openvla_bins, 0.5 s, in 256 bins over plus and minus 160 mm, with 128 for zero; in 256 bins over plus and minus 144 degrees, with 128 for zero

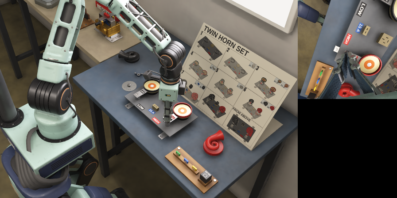R 68 60 1296, -1 69 72, 17 -71 68, 3. Base. Camera 1056, 1 -69 -72

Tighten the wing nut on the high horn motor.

128 128 128 128 128 128 46 128 128 128
